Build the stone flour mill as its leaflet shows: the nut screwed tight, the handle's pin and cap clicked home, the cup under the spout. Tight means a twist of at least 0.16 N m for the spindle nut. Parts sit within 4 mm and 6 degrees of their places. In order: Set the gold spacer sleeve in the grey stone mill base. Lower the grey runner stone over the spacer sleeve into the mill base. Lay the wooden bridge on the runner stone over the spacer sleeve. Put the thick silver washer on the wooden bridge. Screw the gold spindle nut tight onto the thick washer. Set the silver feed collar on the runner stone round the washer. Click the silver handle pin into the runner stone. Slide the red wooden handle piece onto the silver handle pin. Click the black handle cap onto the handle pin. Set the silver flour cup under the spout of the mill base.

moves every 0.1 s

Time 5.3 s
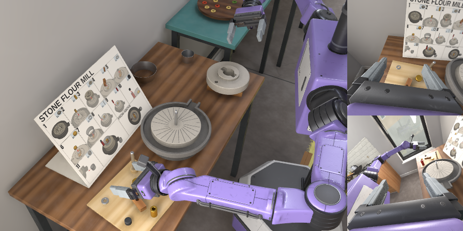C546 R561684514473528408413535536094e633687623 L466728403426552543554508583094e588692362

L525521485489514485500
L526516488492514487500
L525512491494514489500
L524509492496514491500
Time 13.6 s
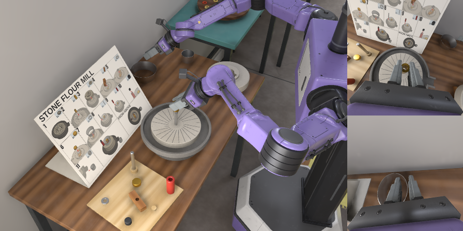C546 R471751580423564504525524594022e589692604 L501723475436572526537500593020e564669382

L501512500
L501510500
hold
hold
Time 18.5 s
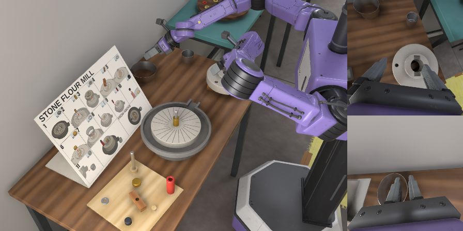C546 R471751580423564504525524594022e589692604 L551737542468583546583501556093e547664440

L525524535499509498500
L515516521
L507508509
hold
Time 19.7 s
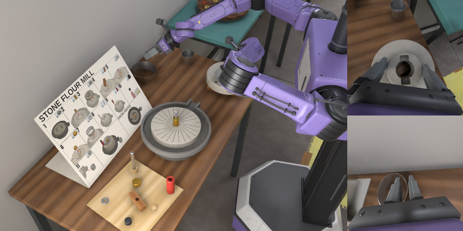C546 R471751580423564504525524594022e589692604 L558750553473584548587500549093e547672453

L501501499500500500500
L500500500
L500500500500500500460
L500500500500500500460
L500500500500500500460
hold
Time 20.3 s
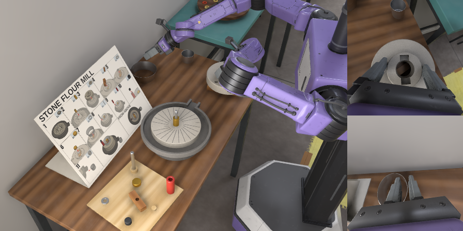C546 R471751580423564504525524594022e589692604 L558750553473584548587500549093e547672453

hold
L500500500500500500460
L499500500500500500490
L499500500500500500490
L500500500500500500490
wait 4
L499498500
L499495500
L499493500
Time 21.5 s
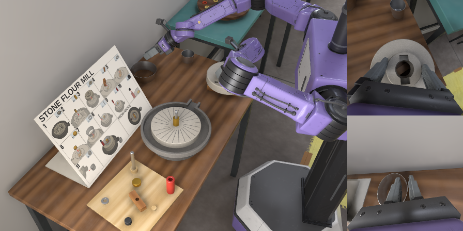C546 R471751580423564504525524594022e589692604 L558750553474584547587500549089e547672453

L499491500
L500488500
L500486500
L501484500
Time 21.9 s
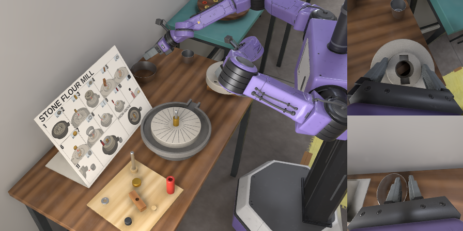C546 R470752580424564504525524594022e589692604 L557749553474585547587500549089e547672453

L501484499
L502485499
L502480497
L502480497
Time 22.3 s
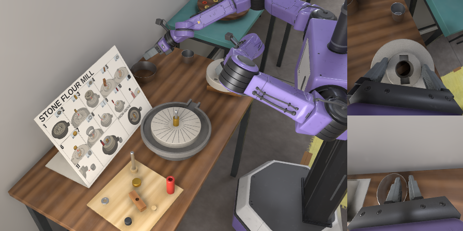C546 R471752580424564504525524594022e589692604 L557745553474584547587500549089e548670452

L502482497
hold
hold
hold
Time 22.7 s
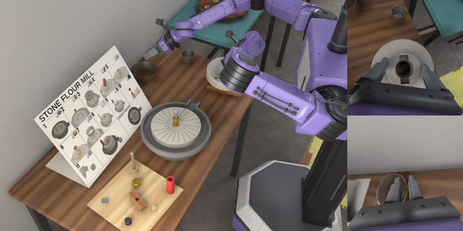C546 R471752580424564504525524594022e589692604 L557743553474584547587500549089e548669452

hold
hold
L503492498501500501500
L503492497
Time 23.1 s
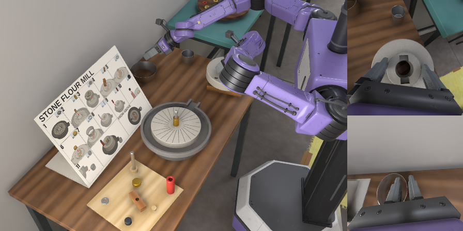C546 R471752580424564504525524594022e589692604 L558743553474584547587500549089e548669452

hold
hold
hold
L502496499500500500500
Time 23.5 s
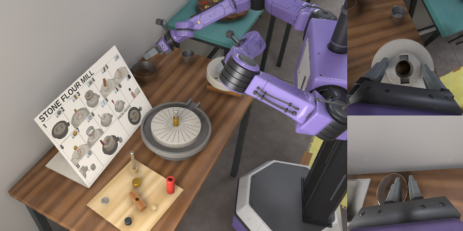C546 R471752580424564504525524594022e589692604 L558743553474584547587500549089e548668451

L503498499499500499500
L503501499498500498500
L502501498498500498500
L502502498498500498500
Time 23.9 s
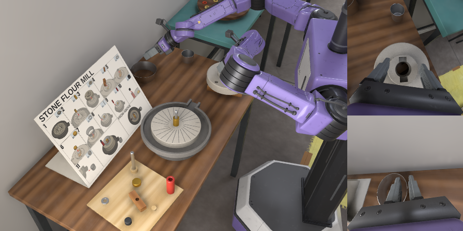C546 R471751580423564504525524594022e589692604 L558744553475586546587499549079e548669452

L500514498496499498460
L499514501497499499460
L500509501498500499460
L501501500500500500460
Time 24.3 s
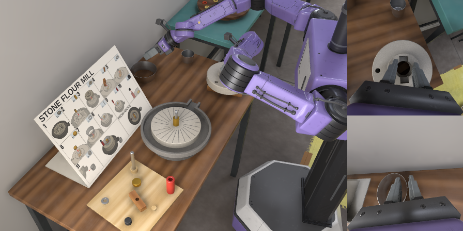C546 R471751580424564504525524594022e589692604 L558747553476587543587500549039e548671454

L501500499500500500460
hold
hold
hold
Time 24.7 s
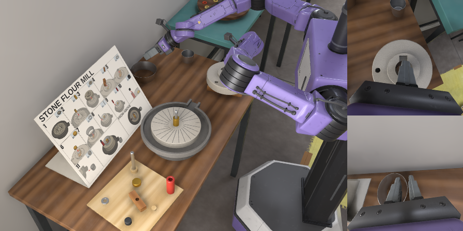C546 R471751580423564504525524594022e589692604 L558747553476587543587500549000e548671454

L500496499497500499500
L500493499494500496540
L501493498488500493540
R500500500 L501496498484500491540
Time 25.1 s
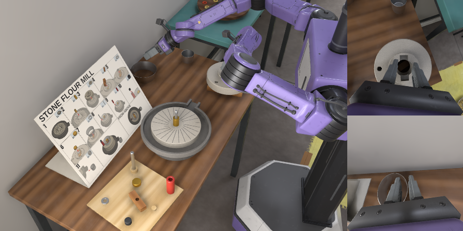C546 R471751580423564504525524594022e589692604 L558746553481592534587500549049e549670456

L502497497481500490540
L502497497482500490540
L502497498488500493516
hold
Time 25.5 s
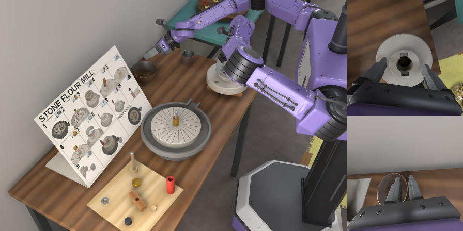C546 R471751580423564504525524594022e589692604 L559745552491598515587500549094e552670462

hold
L500500499
hold
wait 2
L499500500
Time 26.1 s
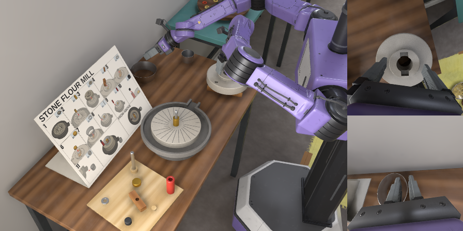C546 R471751580423564504525524594022e589692604 L559745552491598515587500549094e552670463

hold
hold
hold
L500507500
L501513499500501499500
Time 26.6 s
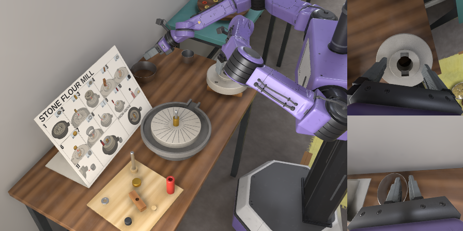C546 R471751580423564504525524594022e589692604 L558745552491598515587500549094e552670463

L501518499
L501517500
L500512500
hold
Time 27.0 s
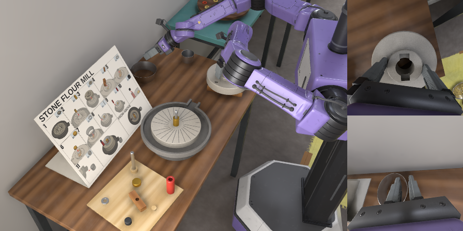C546 R471751580423564504525524594022e589692604 L559751552492599515587500549094e551674464

hold
hold
L500501500500500500460
L500501500500500500460
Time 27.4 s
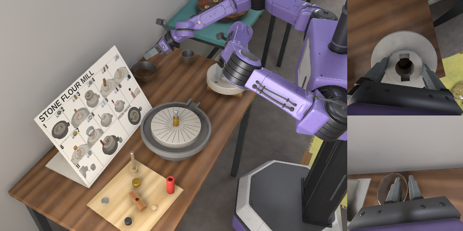C546 R471751580423564504525524594022e589692604 L559752552492599515587500549089e551674464

L500501500500500500460
L500501500500500500490
L500501500500500500490
L500501500500500500490
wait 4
L500499500
L500497500
L500495500
L500493500
L500492500
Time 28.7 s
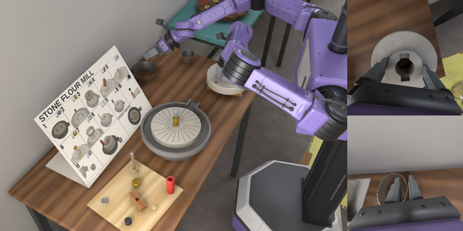C546 R471751580423564504525524594022e589693604 L559752552492599515587500549089e551674464

L500490500
L500488500
L500487500
L501485499
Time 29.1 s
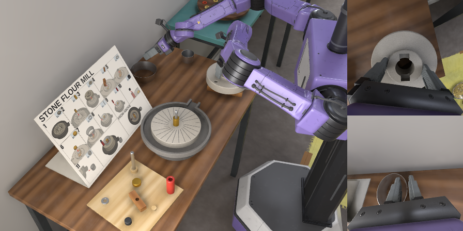C546 R470752580424564504525524594022e589692604 L558751552492599514587500549089e552673464

L502486499
L502479498
L502480498
hold
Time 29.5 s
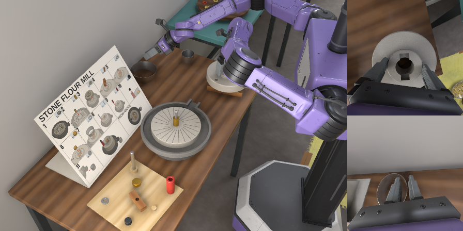C546 R471752580424564504525524594022e589692604 L558747552492599514587500549089e552671463

hold
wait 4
L502492498
hold
hold
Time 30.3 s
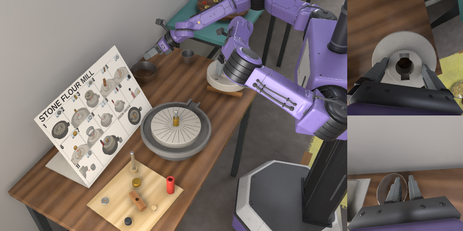C546 R471752580424564504525524594022e589692604 L558746552492599515587500549089e552671463

hold
L502493498
L502495498
L502497499
L501498499
L501497499
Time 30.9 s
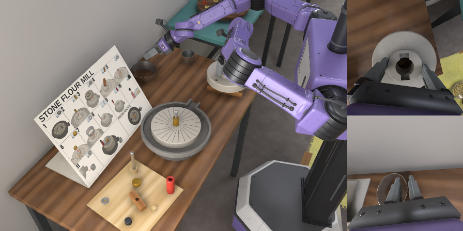C546 R471752580424564504525524594022e589692604 L559748552492599515587500549089e552672463

L501497498
hold
hold
L502492499
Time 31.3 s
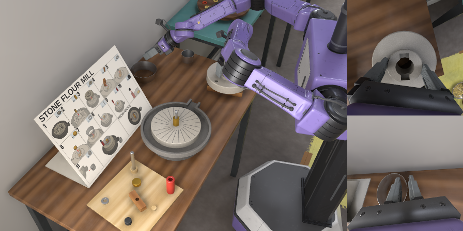C546 R471752580424564504525524594022e589692604 L559749552492599515587500549089e551672463

hold
hold
L501494499
L501495499
hold
